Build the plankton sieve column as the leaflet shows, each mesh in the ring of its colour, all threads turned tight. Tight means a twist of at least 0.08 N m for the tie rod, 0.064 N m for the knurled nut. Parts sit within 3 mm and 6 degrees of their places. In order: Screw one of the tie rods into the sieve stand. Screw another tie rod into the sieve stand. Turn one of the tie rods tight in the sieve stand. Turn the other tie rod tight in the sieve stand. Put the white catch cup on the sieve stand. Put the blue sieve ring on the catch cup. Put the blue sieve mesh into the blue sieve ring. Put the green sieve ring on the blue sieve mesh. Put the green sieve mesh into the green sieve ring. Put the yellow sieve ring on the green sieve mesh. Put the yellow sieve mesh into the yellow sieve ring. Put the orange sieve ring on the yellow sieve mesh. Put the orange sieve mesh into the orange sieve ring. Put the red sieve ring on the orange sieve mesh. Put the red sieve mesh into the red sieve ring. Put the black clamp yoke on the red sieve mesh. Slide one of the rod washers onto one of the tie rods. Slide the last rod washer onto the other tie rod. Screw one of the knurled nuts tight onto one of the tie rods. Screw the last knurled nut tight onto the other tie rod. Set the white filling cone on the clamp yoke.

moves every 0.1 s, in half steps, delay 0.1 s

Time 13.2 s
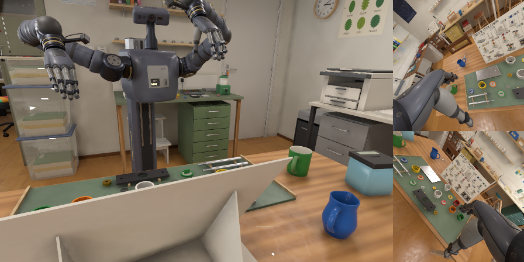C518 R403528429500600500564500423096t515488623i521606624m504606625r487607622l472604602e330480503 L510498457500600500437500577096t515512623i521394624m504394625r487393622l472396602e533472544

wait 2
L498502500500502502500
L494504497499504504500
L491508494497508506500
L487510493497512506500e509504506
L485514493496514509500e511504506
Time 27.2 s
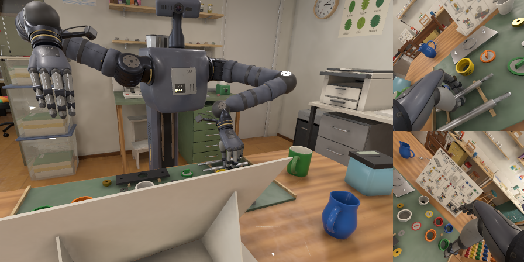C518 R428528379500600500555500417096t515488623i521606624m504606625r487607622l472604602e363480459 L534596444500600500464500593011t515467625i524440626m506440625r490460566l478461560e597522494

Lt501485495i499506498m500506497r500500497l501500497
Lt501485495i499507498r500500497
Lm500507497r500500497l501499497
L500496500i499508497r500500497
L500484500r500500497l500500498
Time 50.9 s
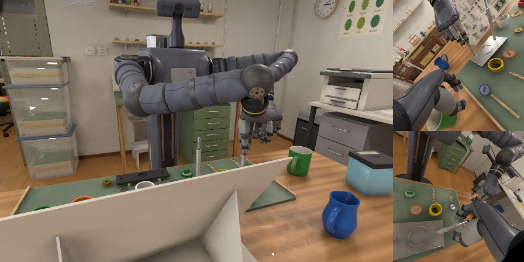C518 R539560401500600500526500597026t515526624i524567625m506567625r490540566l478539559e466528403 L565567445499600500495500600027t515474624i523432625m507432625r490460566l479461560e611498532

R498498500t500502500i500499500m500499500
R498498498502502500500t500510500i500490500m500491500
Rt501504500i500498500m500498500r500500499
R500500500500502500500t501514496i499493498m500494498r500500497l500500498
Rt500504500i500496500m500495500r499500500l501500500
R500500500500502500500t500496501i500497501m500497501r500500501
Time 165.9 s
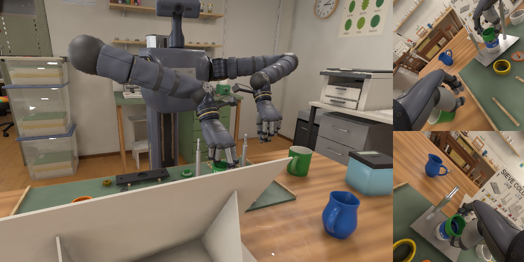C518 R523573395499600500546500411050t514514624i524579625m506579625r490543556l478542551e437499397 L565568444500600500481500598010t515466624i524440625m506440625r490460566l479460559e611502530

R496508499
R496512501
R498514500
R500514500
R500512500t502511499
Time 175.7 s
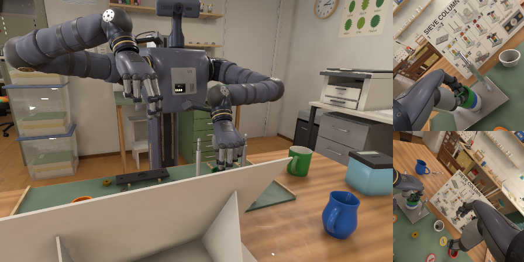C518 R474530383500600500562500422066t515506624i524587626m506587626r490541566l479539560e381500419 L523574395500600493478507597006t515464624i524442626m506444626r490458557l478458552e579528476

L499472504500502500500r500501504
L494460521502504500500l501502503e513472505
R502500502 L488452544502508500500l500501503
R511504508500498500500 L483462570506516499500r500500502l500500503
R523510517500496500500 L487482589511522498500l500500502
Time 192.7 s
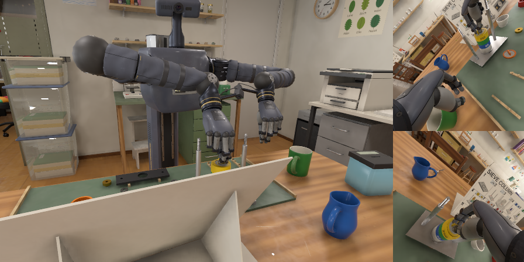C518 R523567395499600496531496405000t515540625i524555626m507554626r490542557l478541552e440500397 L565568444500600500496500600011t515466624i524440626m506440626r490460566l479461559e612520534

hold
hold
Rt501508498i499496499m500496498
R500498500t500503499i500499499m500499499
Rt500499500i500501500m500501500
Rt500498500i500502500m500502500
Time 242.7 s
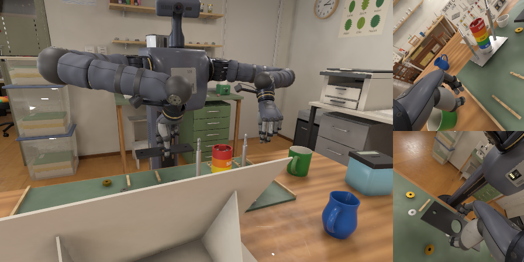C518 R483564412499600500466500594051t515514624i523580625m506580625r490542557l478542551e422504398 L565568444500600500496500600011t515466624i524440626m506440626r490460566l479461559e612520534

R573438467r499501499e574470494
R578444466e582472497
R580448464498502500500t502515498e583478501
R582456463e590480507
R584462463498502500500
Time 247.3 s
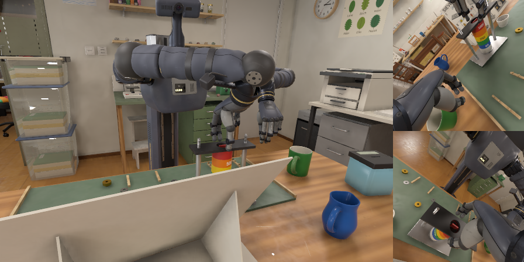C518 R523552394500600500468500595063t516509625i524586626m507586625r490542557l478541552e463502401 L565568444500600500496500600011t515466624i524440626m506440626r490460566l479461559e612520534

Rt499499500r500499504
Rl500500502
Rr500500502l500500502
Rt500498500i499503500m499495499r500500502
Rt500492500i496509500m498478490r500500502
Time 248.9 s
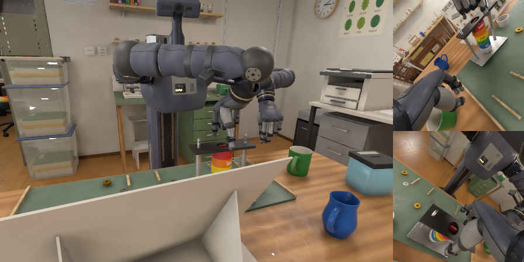C518 R522551396500600500468500595062t515494624i515599626m506544574r490540566l479539560e462501401 L565568444500600500496500600011t515466624i524440626m506440626r490460566l479461559e612520534

R451490542500514500500t500512491i500493498e426486484
R441492554500518498500t501513483i500492488e407486486
R434496561502524498500t501510486i501488482e398490491
R431508562502526500500t501511491i501490485
R432522558502528500500t500503497i501491493
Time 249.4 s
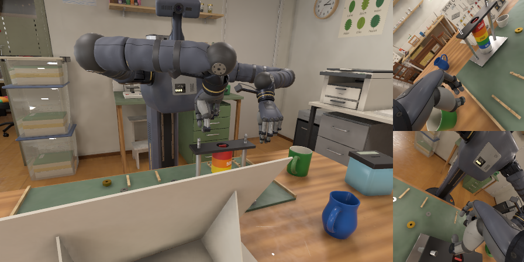C518 R507549409500600499484501599030t516516608i516579611m506544574r490540566l479539560e441498398 L565568444500600500496500600011t515466624i524440626m506440626r490460566l479461559e612520534

R440544546502528500500t500505500i500497499
R449564533502526500500t499500500e423524508
R464580520502526500500t500507499i501494498m500500498r500500498l500500498e442530507
R476588510502526498500t501500500i500498500m500499500r500501500l501500500e458536506
R481592505500526500500t501505499i501493498m500500499r500500499l500500499
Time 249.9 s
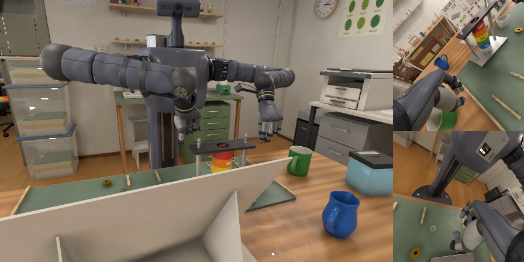C518 R492568419500600500512500599018t516524606i517570607m506544573r490540565l479539559e417506399 L565568444500600500496500600011t515466624i524440626m506440626r490460566l479461559e612520534

R482590501500526500500t501499500i500501501m500500501r500500501l500500501
R482588501500526498500t500499500
R484586501500524498500e476530508
R487570502500516500500
R490552500
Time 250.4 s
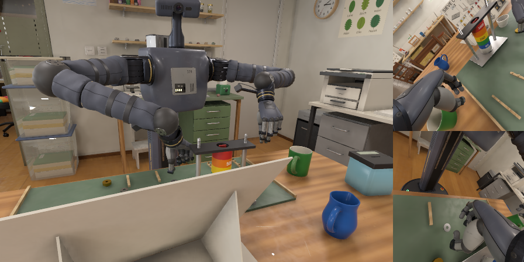C518 R488592419500600500533500594020t517523606i517571608m506544574r490540566l479539560e411515400 L565568444500600500496500600011t515466624i524440626m506440626r490460566l479461559e612520534

R494536499
R496524499
R498516502
R500510500
R502504500
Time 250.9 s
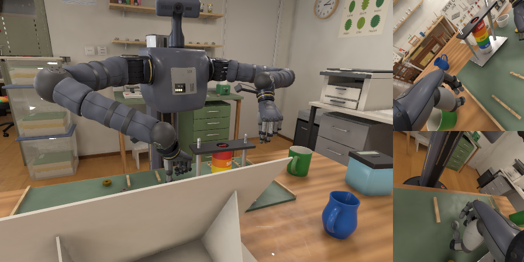C518 R487598419500600500534500594020t517523606i517571608m506544574r490540566l479539560e411519401 L565568444500600500496500600011t515466624i524440626m506440626r490460566l479461559e612520534

hold
R500500500
hold
R500502500
R500512502
R500522502
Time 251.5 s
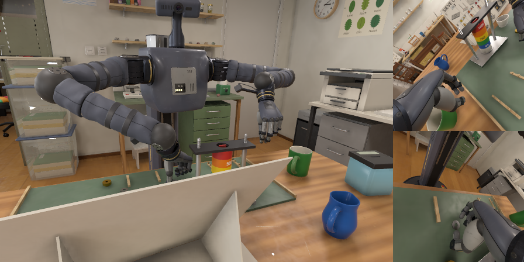C518 R487600419500600500534500594020t517523606i517571608m506544574r490540566l479539560e411519400 L565568444500600500496500600011t515466624i524440626m506440626r490460566l479461559e612520534

R500516502
hold
hold
R500502500t500505501i500496501
R500504500t500505500
R500504500498502500500i500496501
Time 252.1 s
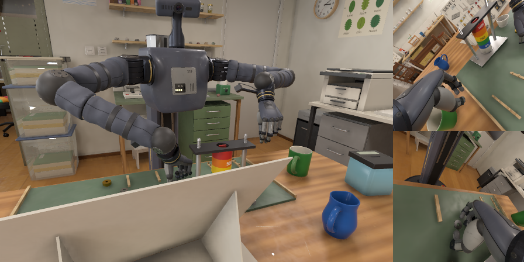C518 R487602419500600500534500594017t517525607i517569607m506544574r490540566l479539560e412520400 L565568444500600500496500600011t515466624i524440626m506440626r490460566l479461559e612520534

Ri501495500
Rt501502500i501495500
hold
Rt500503500i500496500
Rt500498500i500496501
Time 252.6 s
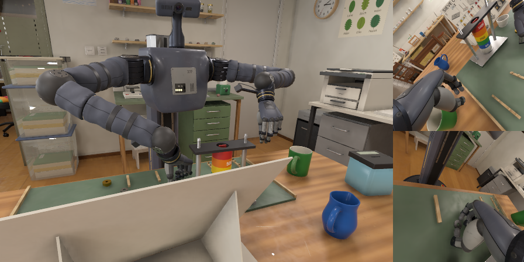C518 R487602419500600500534500594010t517529606i518564607m506544574r490540566l479539560e412520401 L565568444500600500496500600011t515466624i524440626m506440626r490460566l479461559e612520534

Rt500498500i500500501
Rt500501499i500498499m500500499r500500499l500500499
Rt500504499i500497499m500500497r500500497l501500497
R498502498t500503499i500497499
R498496498t500503499m500500497r500500497l501501497
R500488498i501496499m500500497r500500497
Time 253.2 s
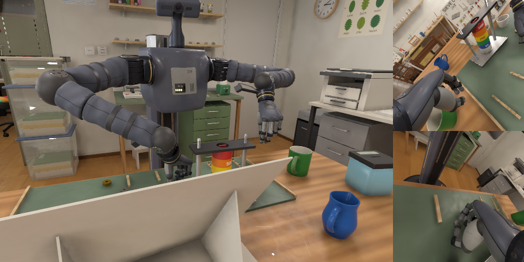C518 R487602419500600500535500594009t517529606i518564607m506544571r490540563l479539557e411520401 L565568444500600500496500600011t515466624i524440626m506440626r490460566l479461559e612520534

R502470498m500500497r500500497l500500498e502484498
R507452497m500500497r500500497l500500498e500474498
R522430492t500501500i500498500m500500497r500501498l500501498e509470496
R535414488m500500499l500501499e518466493
R541410485r500501500l500500501
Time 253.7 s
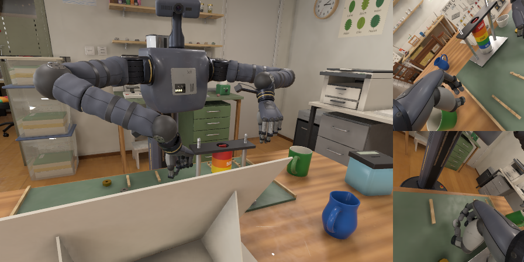C518 R491589418501600499535500594008t517530606i518563608m506544566r490541559l479540553e412513400 L565568444500600500496500600011t515466624i524440626m506440626r490460566l479461559e612520534

R548410483t500502499i500497499m500500501r500501501
R552412481
R555414480e551460491
R557416480
R561418479
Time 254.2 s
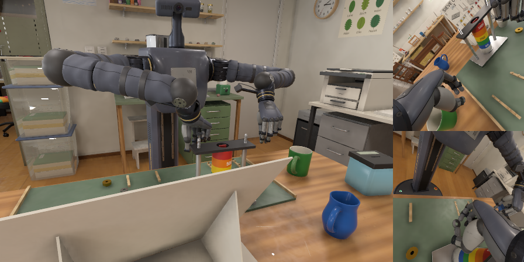C518 R505564413500600499535500594008t517530606i518563608m506544567r490542560l478540555e424503398 L565568444500600500496500600011t515466624i524440626m506440626r490460566l479461559e612520534

R566426476
R572434473
R583452469e591478503
R589472468e598486508
R581494471500500500500e592500511
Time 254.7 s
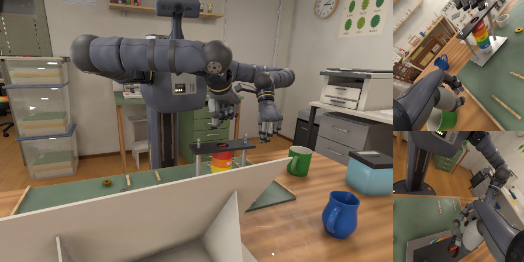C518 R525546405500600500535500594008t517531606i518563608m506544567r490542560l478540555e447498398 L565568444500600500496500600011t515466624i524440626m506440626r490460566l479461559e612520534

R566508476i501496498e577508513
R546514482t501503499i501495498e555510510
R527514489m500500499r500500499l500500499
R513512494
R505510497t500502499i501496498
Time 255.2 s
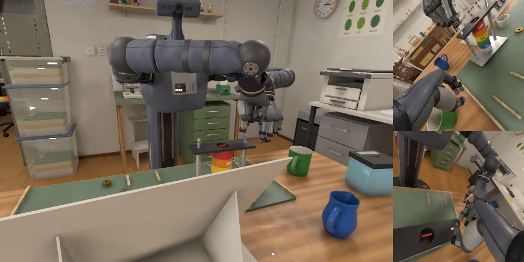C518 R539548400500600500535500594008t518530607i518562608m506544567r490542560l478540554e461500401 L565568444500600500496500600011t515466624i524440626m506440626r490460566l479461559e612520534

Rm500500501l501500500
R500502500r500500501l501500501
hold
hold
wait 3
R504498499499500504500
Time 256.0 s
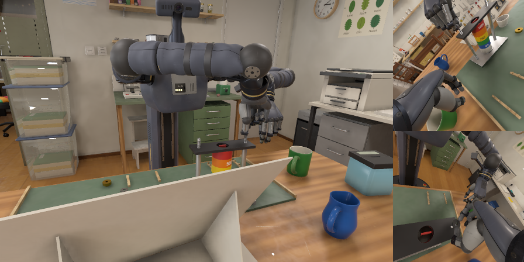C518 R540550400500600500535500594008t518530607i518562608m506544567r490542560l479540555e461501401 L565568444500600500496500600011t515466624i524440626m506440626r490460566l479461559e612520534

R509498498500500508500
R506500499500500508500
R502502500
R498506500
R498508500
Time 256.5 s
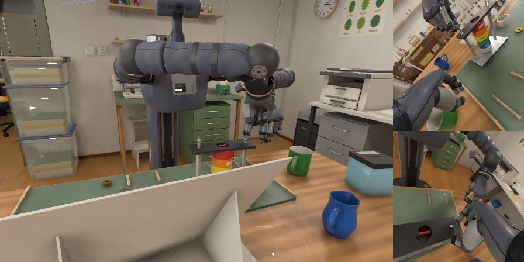C518 R541550400496600500535502594008t518530607i518562608m506544567r490542560l479540555e465501402 L565568444500600500496500600011t515466624i524440626m506440626r490460566l479461559e612520534

R500506500
hold
hold
hold
R498510500
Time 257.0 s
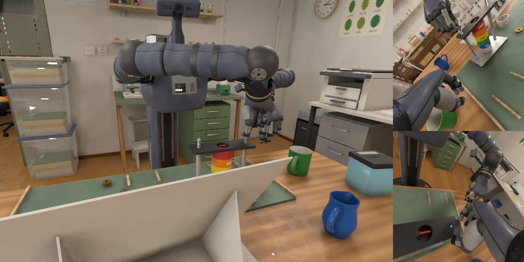C518 R541551400496600500535502594008t518530607i518562608m506544567r490542560l479540555e465501402 L565568444500600500496500600011t515466624i524440626m506440626r490460566l479461559e612520534

R498522500
R500528500
R500524498
R500514500
hold
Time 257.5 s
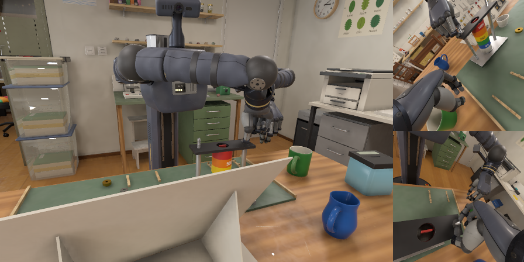C518 R541556400496600500535502594008t518530607i518562608m506544567r490542560l479540555e465504402 L565568444500600500496500600011t515466624i524440626m506440626r490460566l479461559e612520534

hold
hold
hold
Rt500501499i500498499
R500498500t500501500i500499500
Rt500498500i500502500
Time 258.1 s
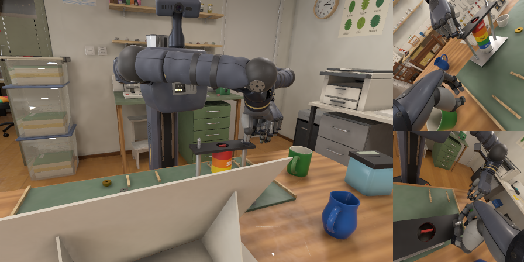C518 R541557400496600500535502594008t518530607i518562608m506544567r490542560l479540555e465504402 L565568444500600500496500600011t515466624i524440626m506440626r490460566l479461559e612520534

R500496500t500497500i500503500
R500486500t500495501i500505500
R496472501t499493500i499508500m500500503r500500502l500500502e496480501
R477458502500506500500i499506500m500500505r500498503l500499503e464468495
R453454501498514500500t499497499m500500505r500499504
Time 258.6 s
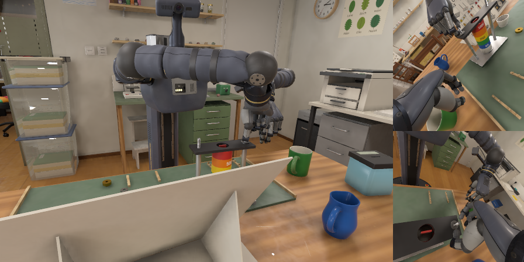C518 R539551400496600500536502593020t517523607i517571608m506544570r491541562l479540556e462500401 L565568444500600500496500600011t515466624i524440626m506440626r490460566l479461559e612520534

R424466502500522498500r500499503l500499502
R402484504500528498500m500500502l500500502
R393500506500530498500r500500502e359492494
R395510509502530498500e367496505
R397520509502530500500
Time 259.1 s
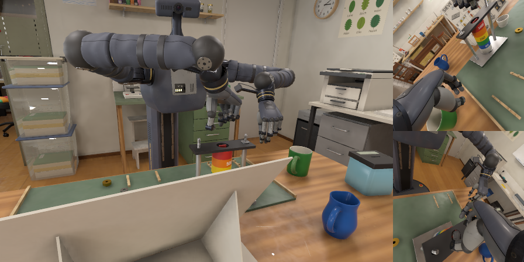C518 R513547401497600500559501581021t516522606i517571608m506544574r491540566l478539559e427497398 L565568444500600500496500600011t515466624i524440626m506440626r490460566l479461559e612520534

R399528505500530500500
R402538504500530498500
R405546506500530498500
R407552507500530500500e399524548
R411556506500530500500
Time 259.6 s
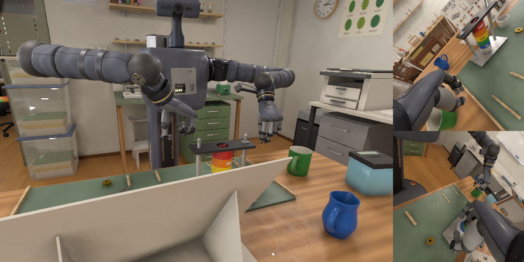C518 R486559402499600501580501560021t516522606i517571608m506544574r491540566l479539559e395504408 L565568444500600500496500600011t515466624i524440626m506440626r490460566l479461559e612520534

R416560504500530500500
R418566505500530500500
R420570505500530500500
R422572506500530500500
R426574504500530500500
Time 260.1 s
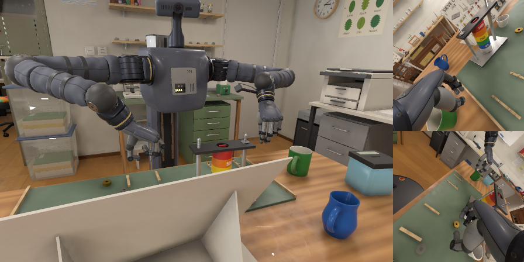C518 R463577404500600501594500534021t516522606i517571608m506544574r491540566l479539559e373512426 L565568444500600500496500600011t515466624i524440626m506440626r490460566l479461559e612520534

R430574505498528500500
R440570503498526500500
R455562502500522500500
R473548501500516500500
R490534500498510500500
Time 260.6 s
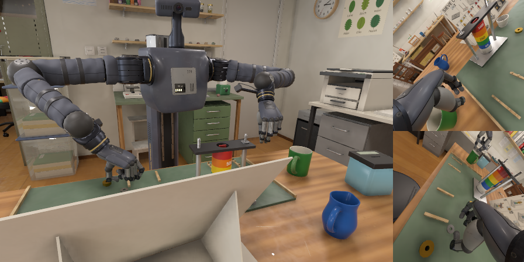C518 R449594404500600501599500513021t516522606i517571608m506544574r491540566l479539559e365514437 L565568444500600500496500600011t515466624i524440626m506440626r490460566l479461559e612520534

R498520500
R500512502
R500506500
R500502500
hold
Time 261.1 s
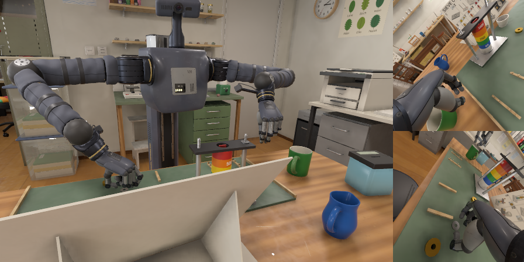C518 R448599404500600500599500510021t516522606i517571608m506544574r491540566l479539559e365514437 L565568444500600500496500600011t515466624i524440626m506440626r490460566l479461559e612520534

hold
R500512500502502500500
R500522500
R500516498
hold
hold
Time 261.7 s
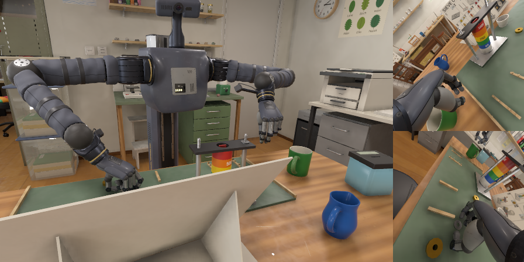C518 R449602404500600501600500509021t516522606i517571607m506544574r491540566l479539559e366515435 L565568444500600500496500600011t515466624i524440626m506440626r490460566l479461559e612520534

R500502500t501504500i500496500
R500504500t501505500i500495500
hold
Ri500496501
Rt500502500i500496501
Rt500503500i500495500
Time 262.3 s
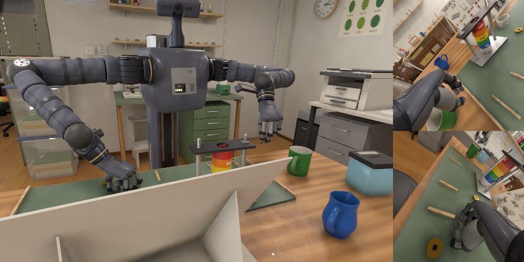C518 R449602404500600500600500509014t517526606i517567608m506544574r491540566l479539559e367515435 L565568444500600500496500600011t515466624i524440626m506440626r490460566l479461559e612520534

Rt500503500i500495500
Rt501503500i501495500
Rt500501500i500495500
Rt500500499i500499499
Rt500502498i500497498m500500498r500500497l500500498
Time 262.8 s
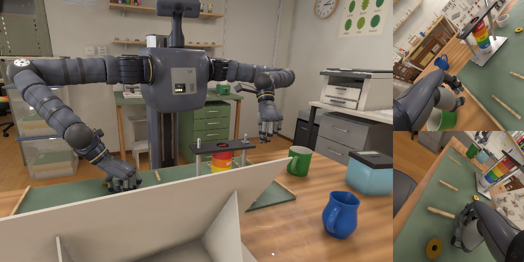C518 R449602404500600500600500509009t517529607i518563608m506544574r491540566l479539559e367515435 L565568444500600500496500600011t515466624i524440626m506440626r490460566l479461559e612520534

Rm500500497l501500497
R498496502t501503499i501496499m500500497r500500497
R500488502m500500497r500500497l501501498
R509474498m500500497l500500498
R520458494t500502499m500500497r499500497l500500498
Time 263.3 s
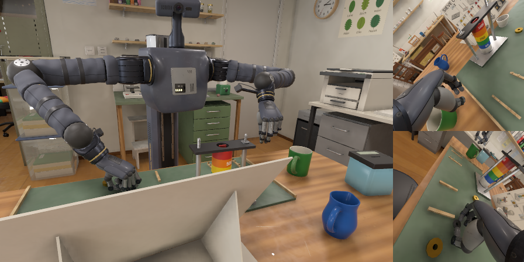C518 R449600404500600501600500509008t518530606i518562607m506544570r491540562l479540556e366514436 L565568444500600500496500600011t515466624i524440626m506440626r490460566l479461559e612520534

R537440489t500501499i500497499m500500497r499501498l500501498
R552426485l500501499
R558420484m500501500
R560420483m500500501l500500501
R563422481
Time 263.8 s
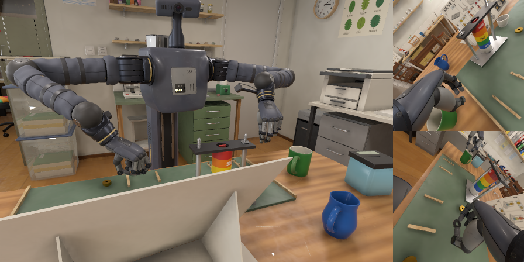C518 R459584401500600500600500509008t518530606i518563608m506544567r490541560l479541554e369514432 L565568444500600500496500600011t515466624i524440626m506440626r490460566l479461559e612520534

R565422482
R567426480e546478452
R569430478e552472449
R574434477e561468446
R577438478
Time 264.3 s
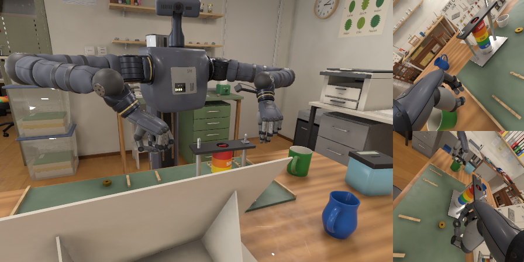C518 R480561395500600501600500509008t518530606i518563608m506544568r490541560l478541555e384507415 L565568444500600500496500600011t515466624i524440626m506440626r490460566l479461559e612520534

R582444477
R584452477
R575464480
R562478483
R543496488e542484483
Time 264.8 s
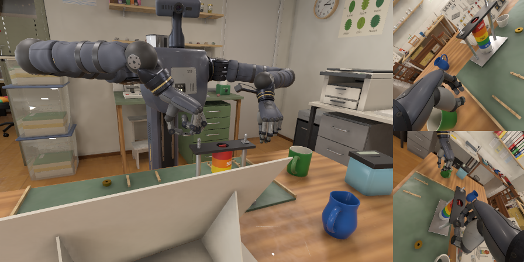C518 R501548389500600501600500510008t518530606i518562608m506544568r490541560l478541555e403500404 L565568444500600500496500600011t515466624i524440626m506440626r490460566l479461559e612520534

R524508492e522492492
R509512496
R502510498
R500506500
hold
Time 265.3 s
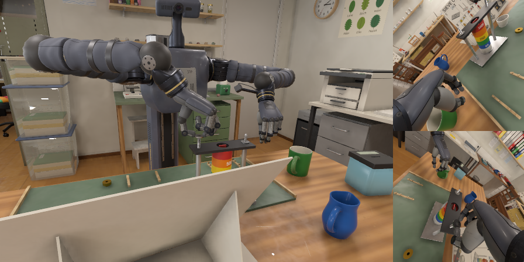C518 R506549388500600501600500509008t518530606i518562608m506544568r490541560l478541555e406499403 L565568444500600500496500600011t515466624i524440626m506440626r490460566l479461559e612520534

hold
hold
Rt499501500r500500501
hold
R500500500502500500500
hold
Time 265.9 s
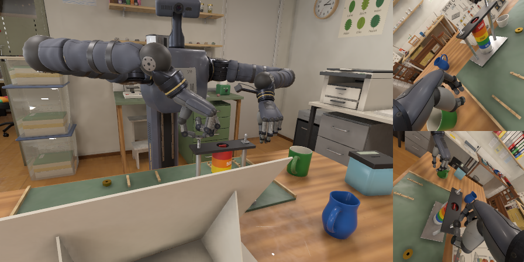C518 R506550388500600501600500509008t517530607i518562608m506544568r490541561l478541555e406500403 L565568444500600500496500600011t515466624i524440626m506440626r490460566l479461559e612520534

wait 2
R500500500
R500502500
R500504500
R500506500
R500508500
